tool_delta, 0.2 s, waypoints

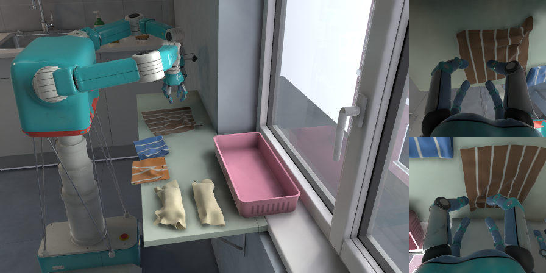R -135 607 1507, 0 99 13, 42 -12 90, 47, tips 0 -30 123, 30 0 123, 0 30 123, -30 0 123. L -137 602 1702, 0 100 -7, 79 -5 -61, 47, tips 0 30 123, 31 0 123, 0 -30 123, -31 0 123. Base. Camera 768, 0 47 88, 100 1 0

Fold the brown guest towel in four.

R512502507501499501493t500504500i495500500m500495500r505500500 L500505507501500513493t500495500i495500500m500504500r505500500 B500500500
